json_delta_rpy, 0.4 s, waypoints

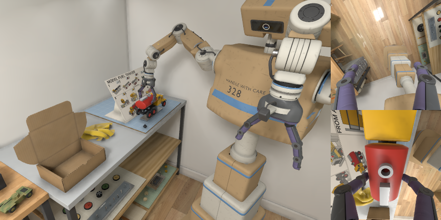R 133 -642 149, 17 5 -98, -35 94 -1, 73, tips 0 -46 146, 0 43 146. L 364 188 378, 0 0 -100, 0 -100 0, 126, tips 0 75 146, 0 -74 147. Base. Camera 832 313 690, -60 -66 -46, -75 66 3

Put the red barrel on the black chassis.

{"right": {"position": {"x": 0.0, "y": -0.1, "z": -4.1}, "rotation": {"roll": -0.2, "pitch": 0.0, "yaw": -0.1}, "grip": 0.46, "thumb": {"thumb_x": 0.0, "thumb_y": 30.5, "thumb_z": -5.8}, "index": {"index_x": 0.0, "index_y": -43.1, "index_z": -12.0}}, "left": {"position": {"x": 0.0, "y": 0.2, "z": 0.0}, "rotation": {"roll": 0.1, "pitch": 0.0, "yaw": 0.0}}}
